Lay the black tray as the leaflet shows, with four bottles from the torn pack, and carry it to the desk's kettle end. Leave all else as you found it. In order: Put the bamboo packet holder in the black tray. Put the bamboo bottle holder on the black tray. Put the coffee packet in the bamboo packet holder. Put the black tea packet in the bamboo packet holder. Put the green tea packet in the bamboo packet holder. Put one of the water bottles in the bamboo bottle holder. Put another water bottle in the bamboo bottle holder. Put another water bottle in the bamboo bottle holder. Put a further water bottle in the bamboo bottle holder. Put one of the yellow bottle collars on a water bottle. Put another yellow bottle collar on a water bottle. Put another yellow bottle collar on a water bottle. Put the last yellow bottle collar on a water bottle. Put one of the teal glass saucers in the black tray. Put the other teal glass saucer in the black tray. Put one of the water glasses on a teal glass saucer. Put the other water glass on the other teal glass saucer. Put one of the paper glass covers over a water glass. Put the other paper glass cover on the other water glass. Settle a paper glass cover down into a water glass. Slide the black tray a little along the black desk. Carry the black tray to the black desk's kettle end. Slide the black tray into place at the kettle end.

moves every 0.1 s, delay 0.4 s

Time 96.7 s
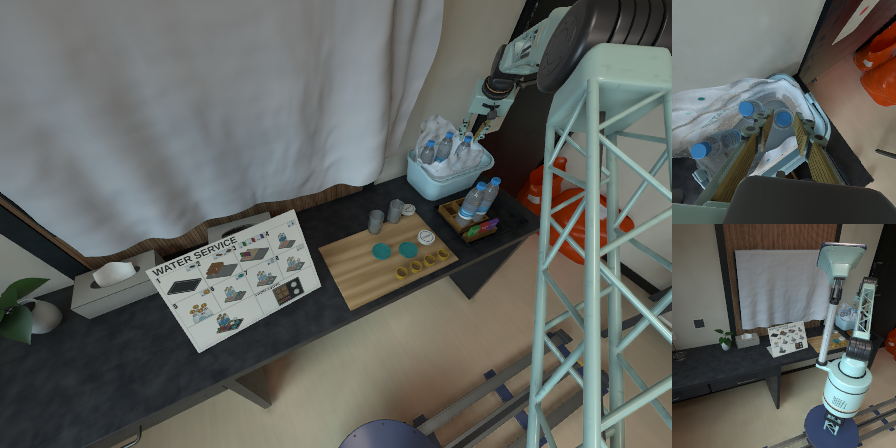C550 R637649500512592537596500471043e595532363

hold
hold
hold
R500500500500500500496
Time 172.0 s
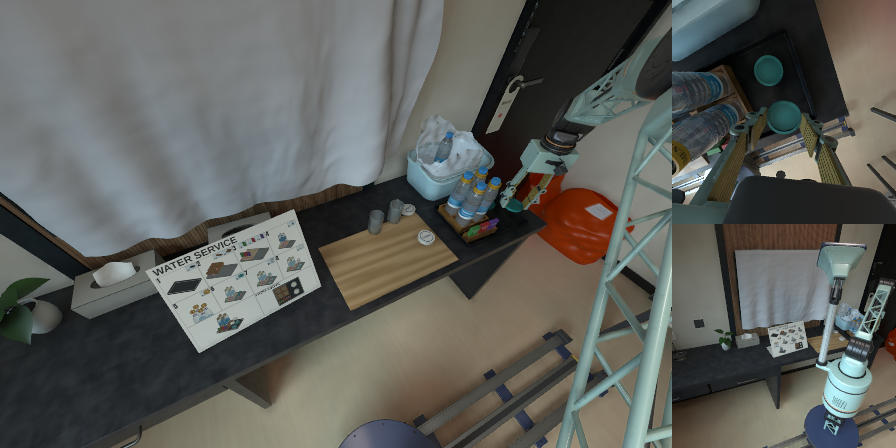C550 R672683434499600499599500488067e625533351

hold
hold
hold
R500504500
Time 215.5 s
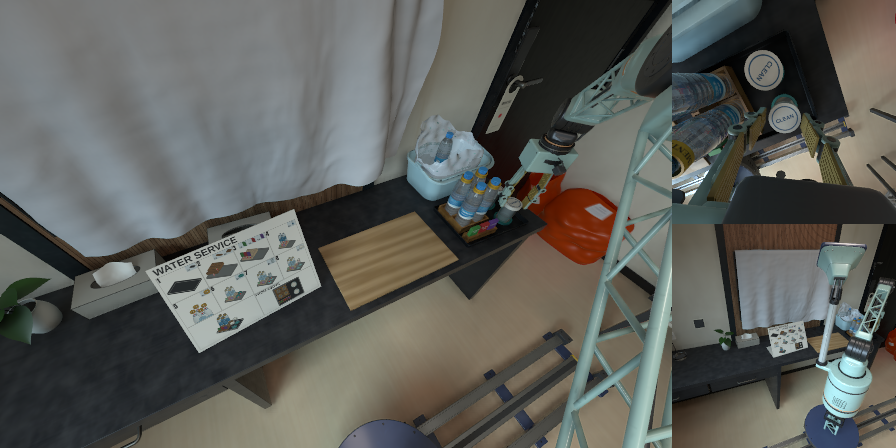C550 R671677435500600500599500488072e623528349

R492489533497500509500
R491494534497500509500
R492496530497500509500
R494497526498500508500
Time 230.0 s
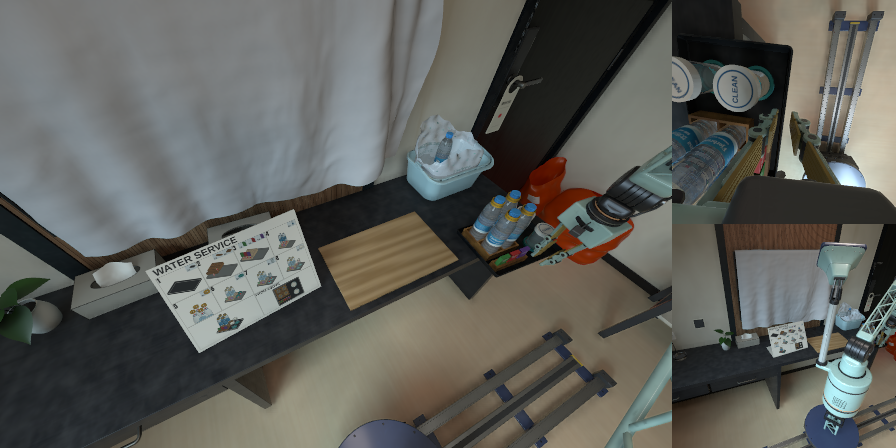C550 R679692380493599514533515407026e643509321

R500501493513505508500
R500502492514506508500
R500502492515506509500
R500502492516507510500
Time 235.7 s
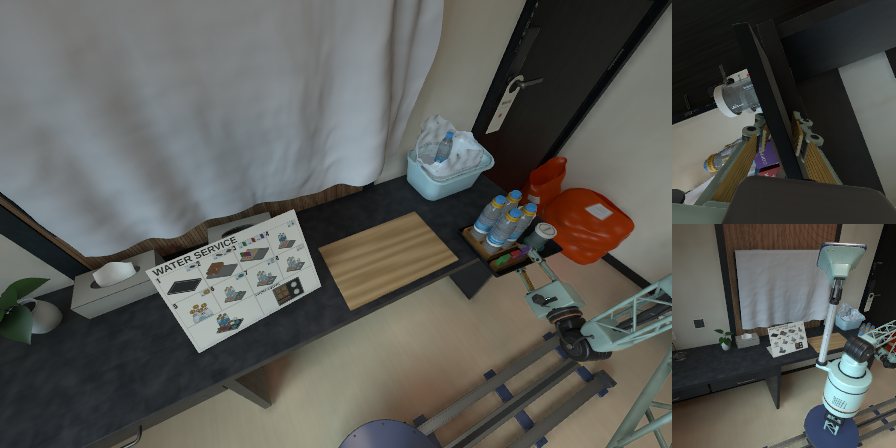C550 R670703395489502599454588493032e685583314

R500488500504499505500
R500490500
R500489500
hold
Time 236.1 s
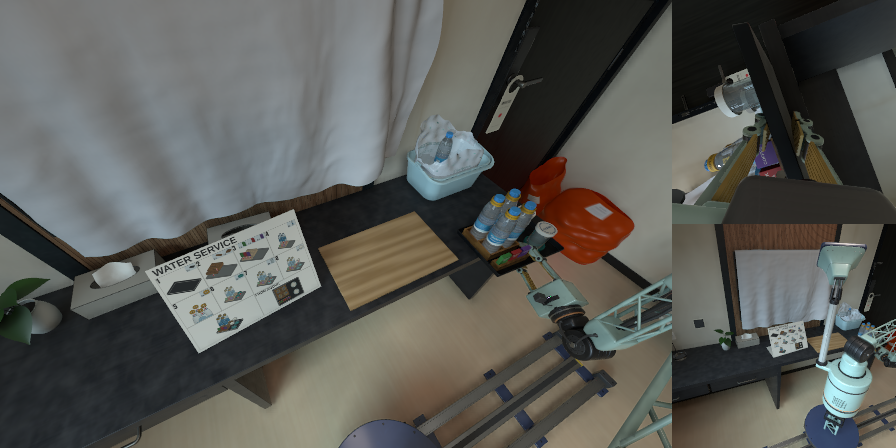C550 R670701395489505599455589491033e684579314

R500493500506501508500
hold
R500496500505500507500
hold
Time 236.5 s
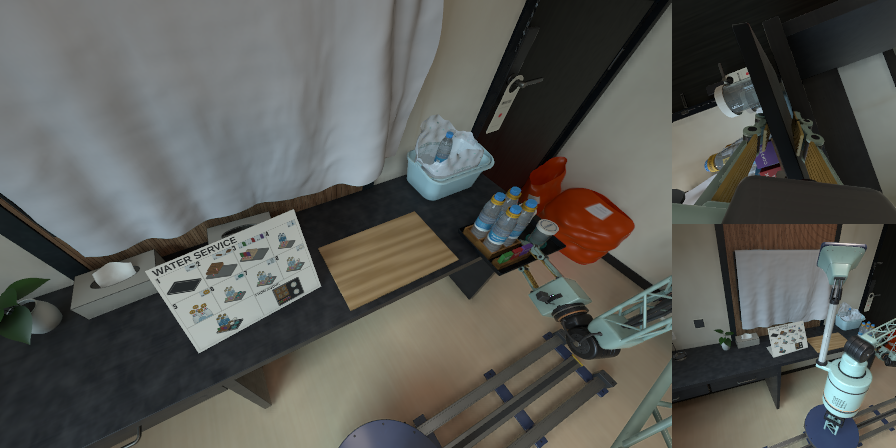C550 R670698395488505599455589490033e684577314

R500495500504500507500
R500494498505500508500
R501492496
R503488492
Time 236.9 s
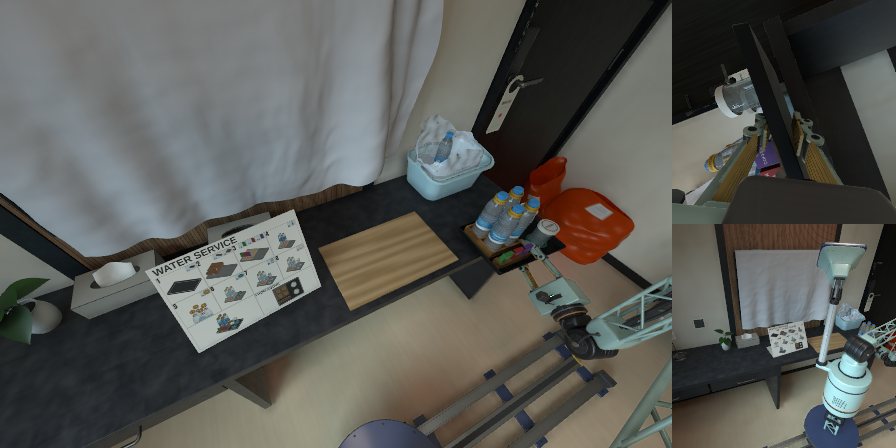C550 R670699395488503599453588492034e684578314

R505485489
R507486484
R509490481504500505500
R511492476
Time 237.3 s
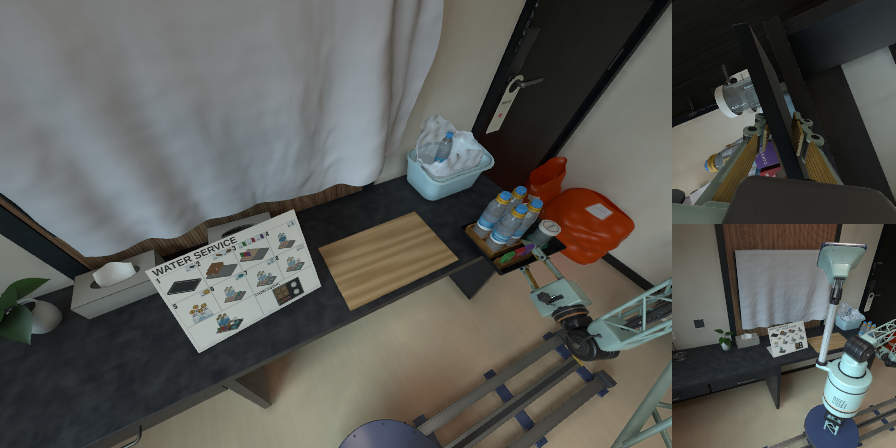C550 R671697393488502599452587493034e685578312

R512493474504501504500
R511494476504501504500
R509494481
R506495487
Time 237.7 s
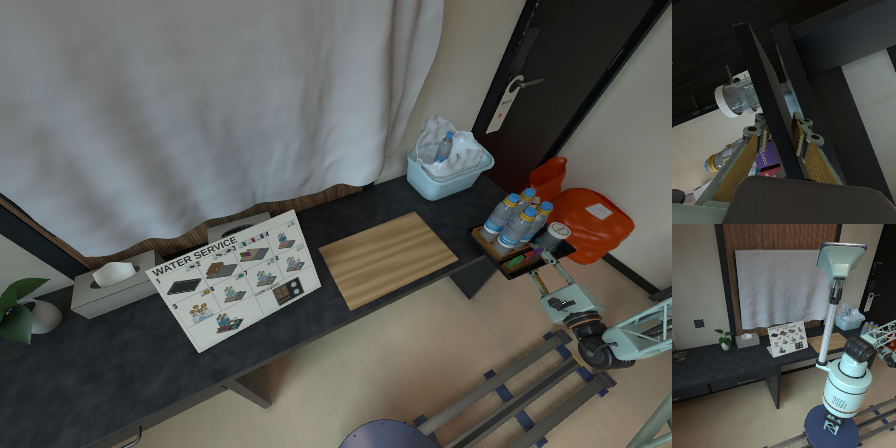C550 R674694385488502599453588492033e690575304

R503495493
R500495497
hold
R500495500
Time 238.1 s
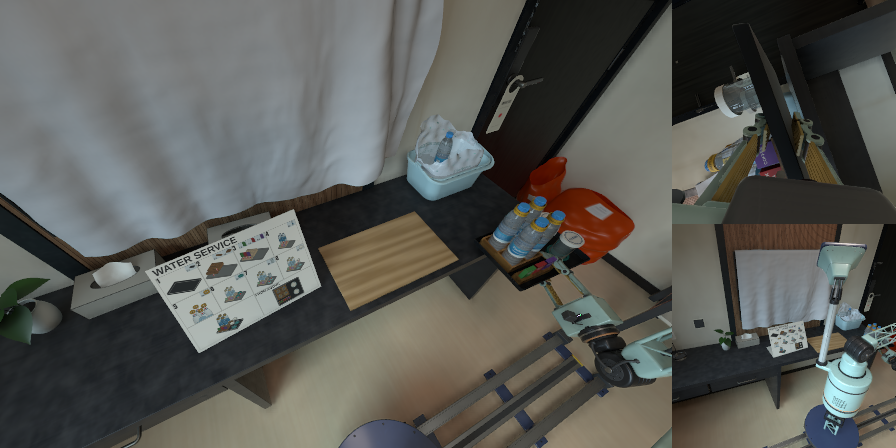C550 R679694377488502599454589492034e695574296

hold
hold
B499501500
R499495500505500507500 B496503500
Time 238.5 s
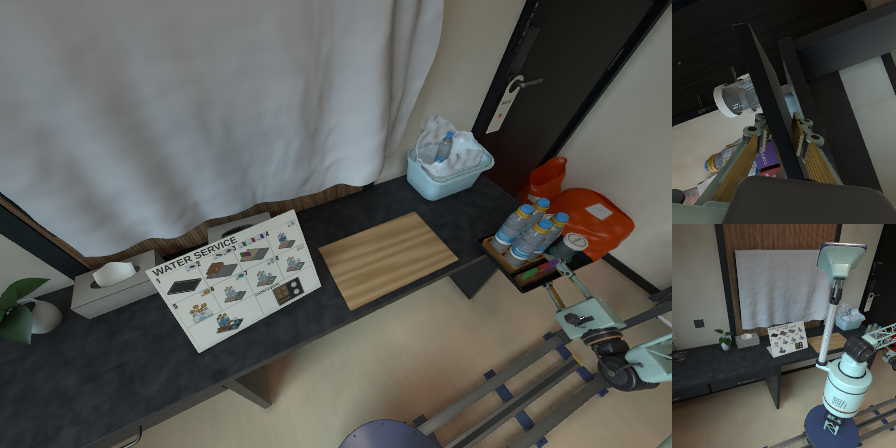C550 R679694376489503599454589492034e695574295

B492506500
B489508500
B486511500
B483513500
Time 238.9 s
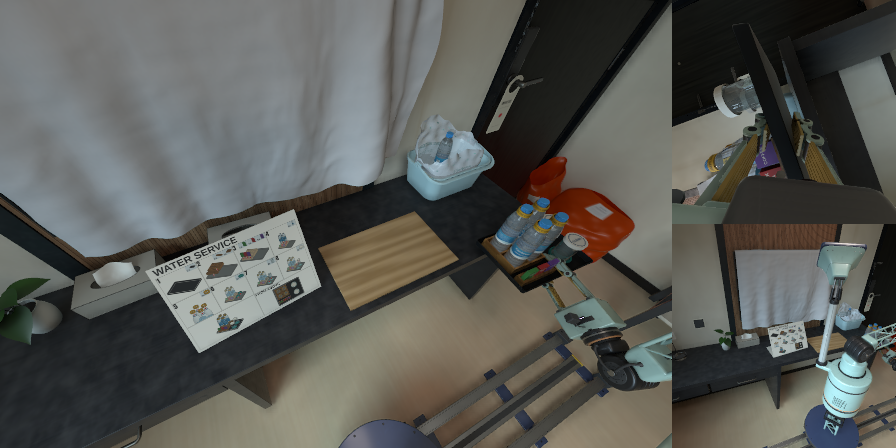C550 R679694376488502599454588493033e695574295

B480515500
R500495499 B477517500
B475520500
B472522500
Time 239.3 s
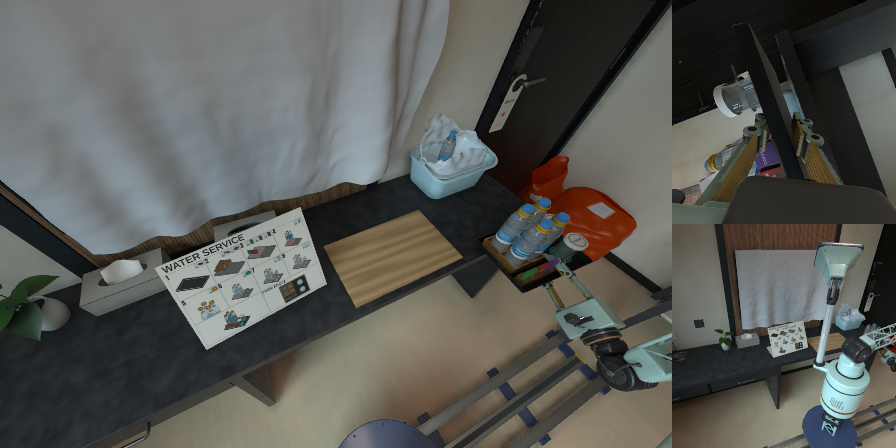C550 R679694376488502599453588493033e695575295

B469524500
B466526500
B463528500
B460530500
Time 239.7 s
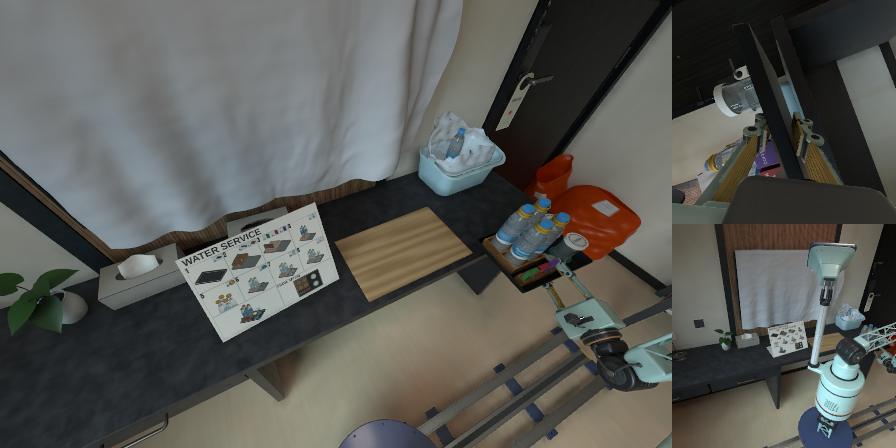C550 R679694376488502599453588493033e695575295

B458532500
B457533500
B455535500
B452536500
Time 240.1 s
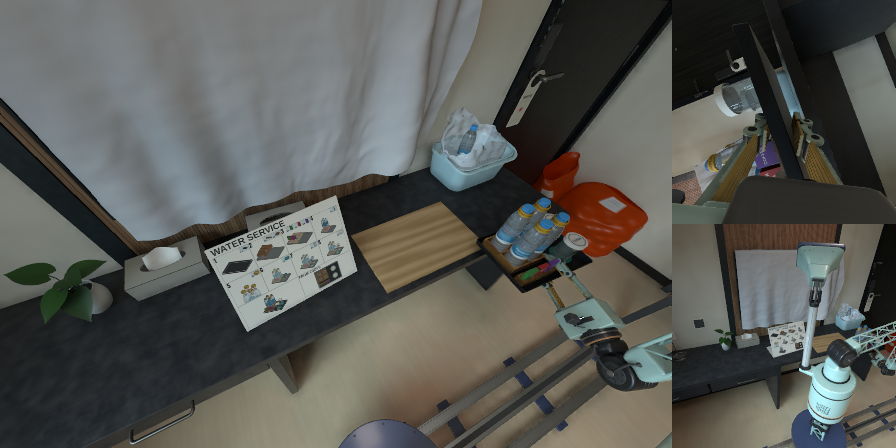C550 R679694376488502599453588493033e695575295

B449538500
B448540500
B446541500
B445542500
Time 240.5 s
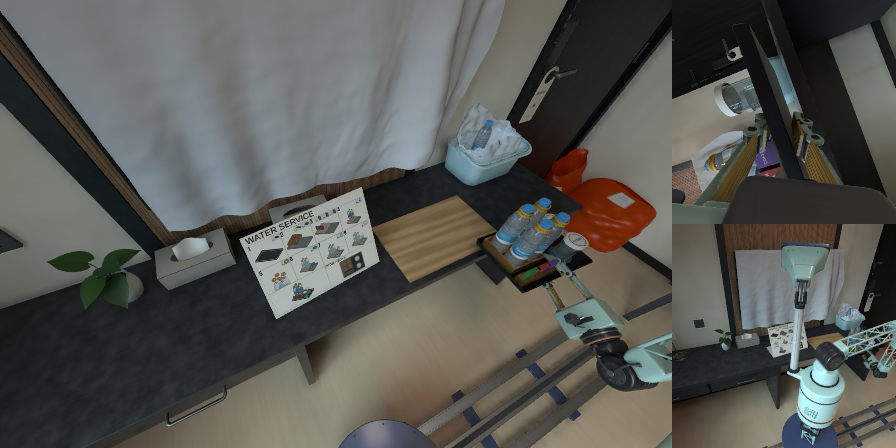C550 R679694376488502599453588493033e695575295

B444544499
B442544500
B441544500
B440546500
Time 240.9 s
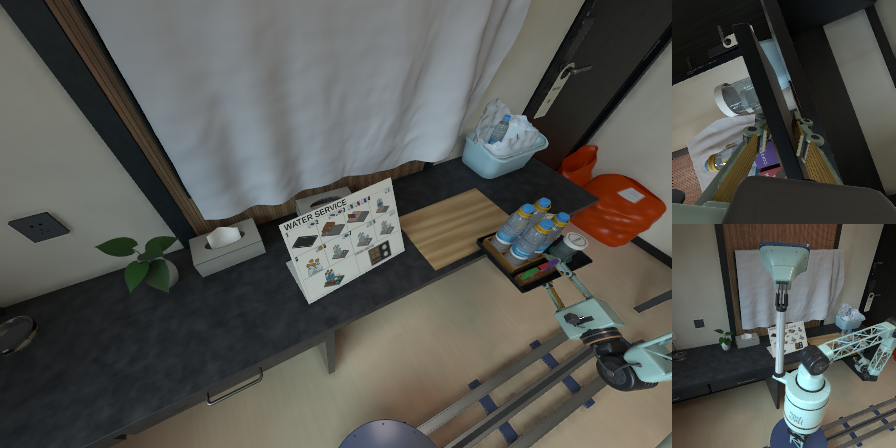C550 R679694376489501599453588493033e695575295

B439547500
B438547500
B438547500
B438548500
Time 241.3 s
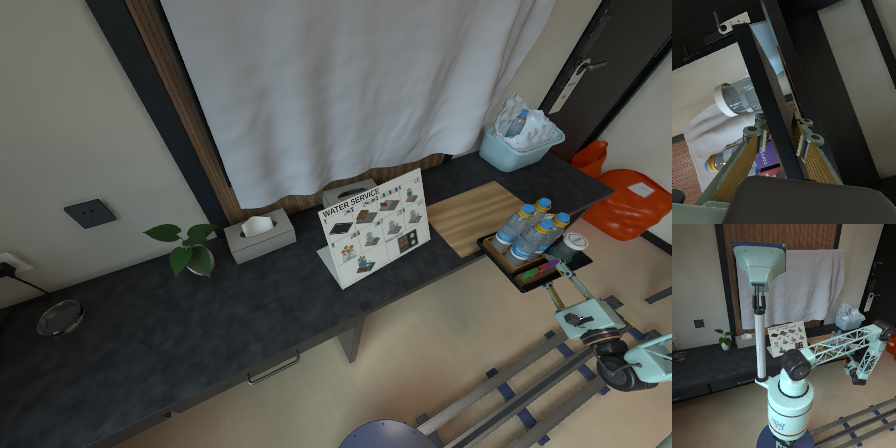C550 R679694376488501599453588493033e695575295

B437548500
B436548500
B437548499
B438548500
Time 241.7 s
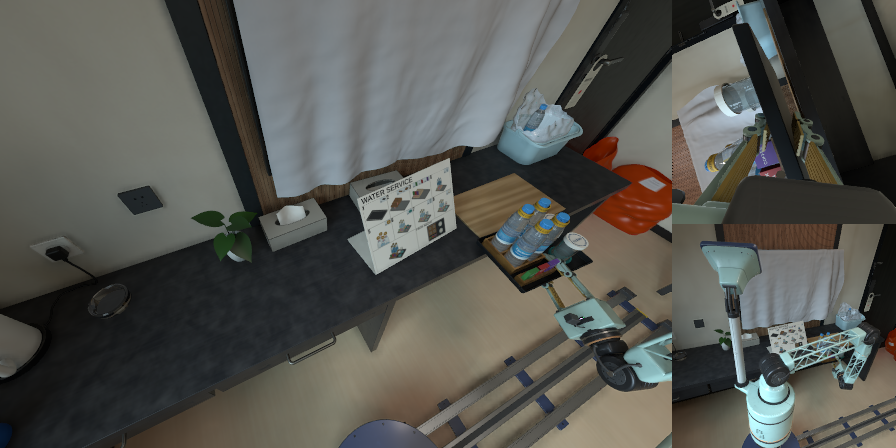C550 R679694376488501599453588493033e695575295

B438547500
B438547500
B439547500
B440545500
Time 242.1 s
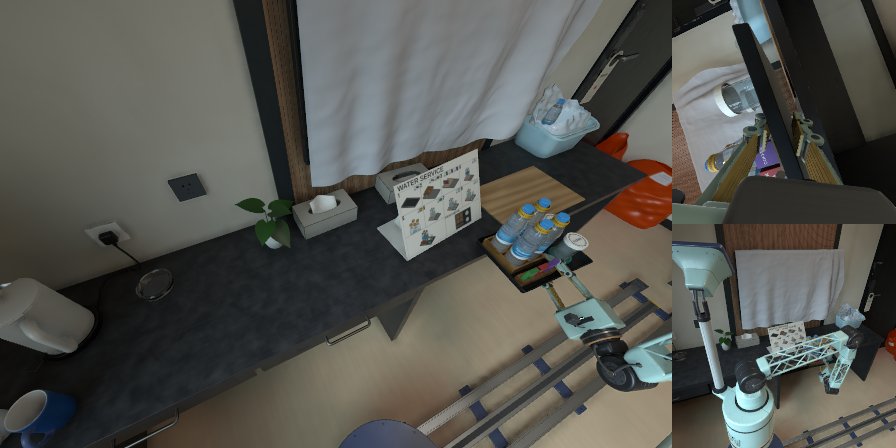C550 R679694376489501599453588493033e695575295

B441544500
B443544500
B444543500
B445542500
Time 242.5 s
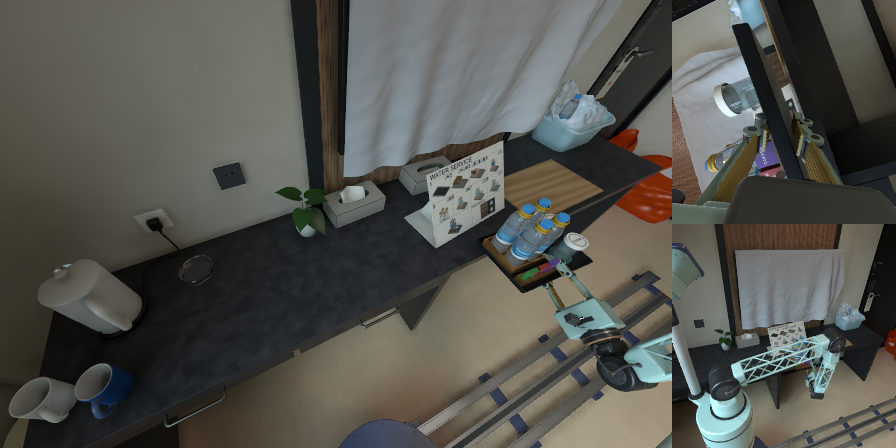C550 R679694376489501599453588493033e695575295

B447541499
B448539500
B450537500
B452537500
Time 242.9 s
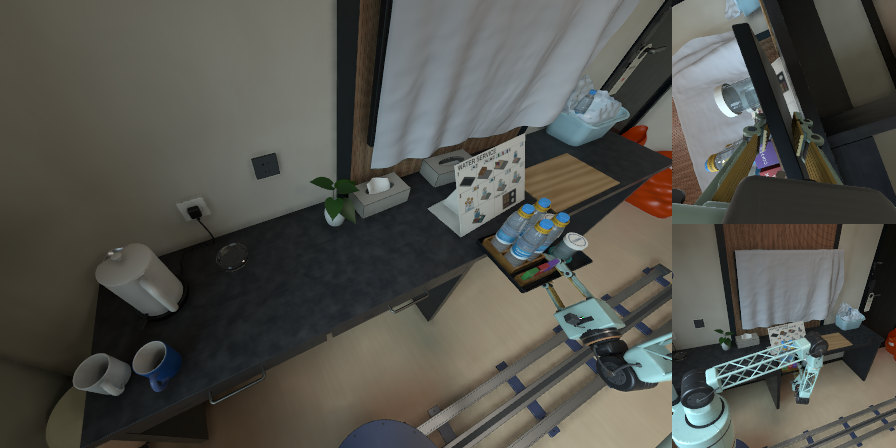C550 R679694376489501599453588493033e695575295

B455535500
B457533500
B459531500
B461529500
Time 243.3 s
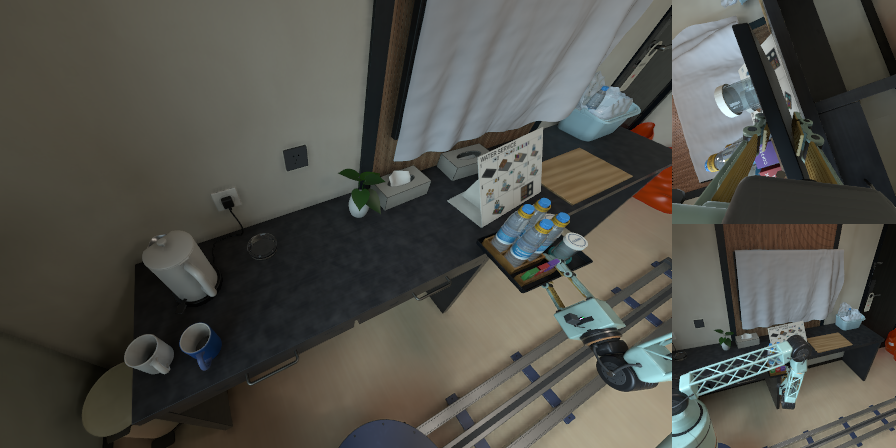C550 R679694376488501599453588493033e695575295

B464527500
B467526500
B469523500
B472521500
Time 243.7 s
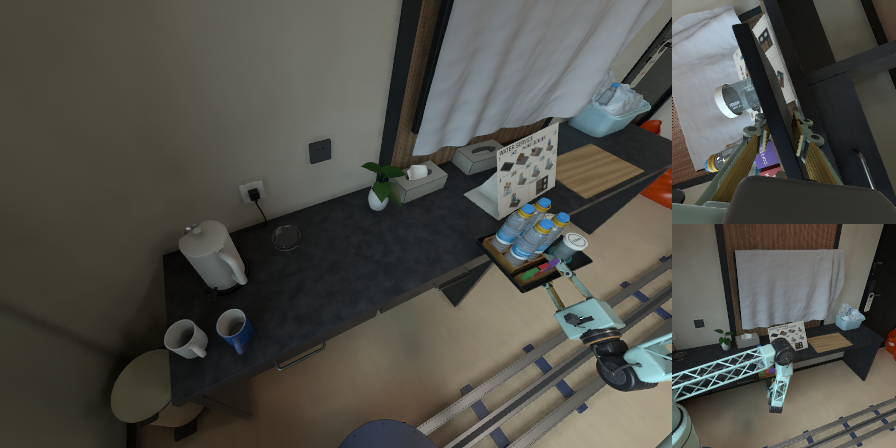C550 R679694376489501599453588493033e695575295

B475519500
B478517500
B481515500
B484512500
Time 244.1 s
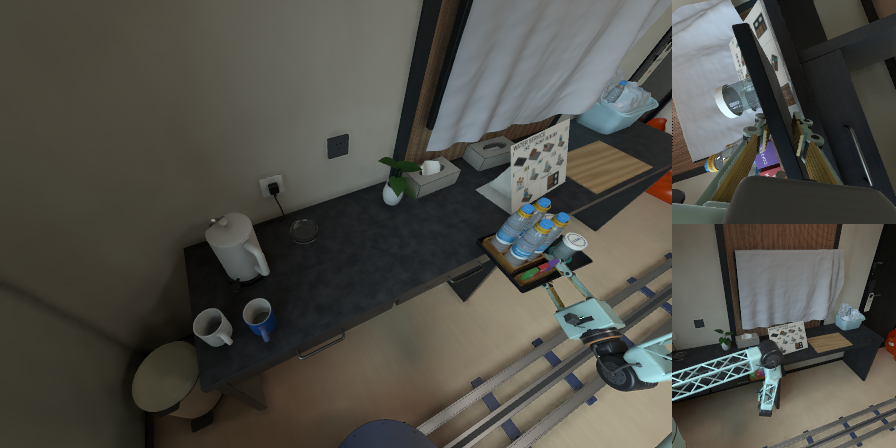C550 R679694376489501599453588493033e695575296

B487509500
B490508500
hold
hold
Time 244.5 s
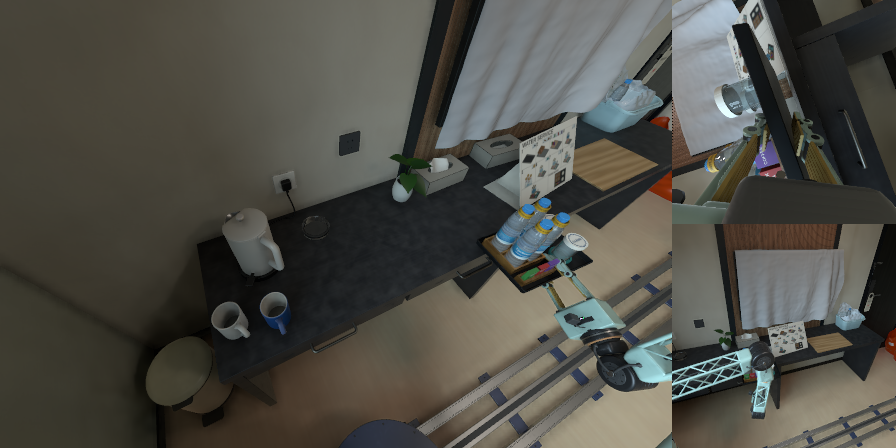C550 R679694376489502599453588493033e695575295

hold
hold
hold
hold
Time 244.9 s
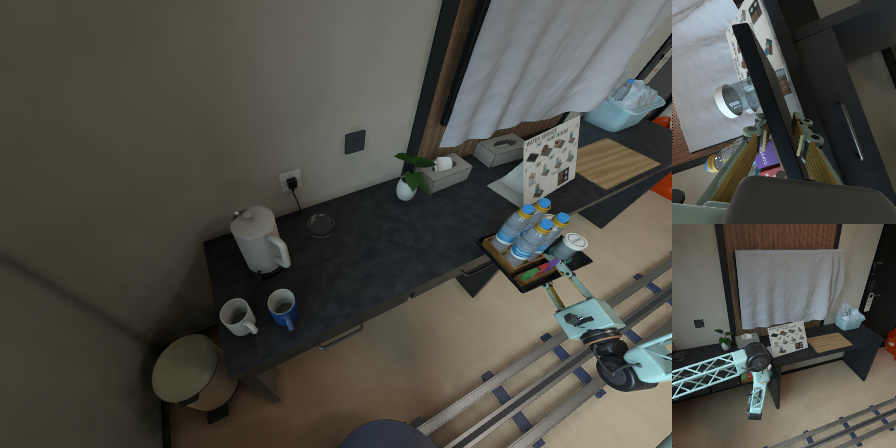C550 R679694376489502599453588493033e695575295

R497496498
R493496497505500506500
R487495494
R481495493
